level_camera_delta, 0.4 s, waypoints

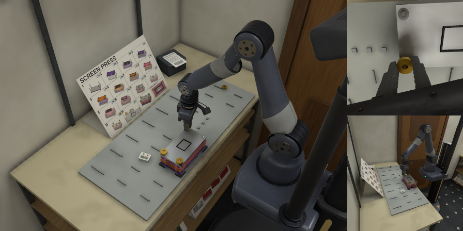R 54 1050 991, 0 100 1, -37 1 -93, 25. Base. Camera 1153, 0 71 71, 100 1 0

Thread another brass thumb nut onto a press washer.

R500499500500499500515 B500500500
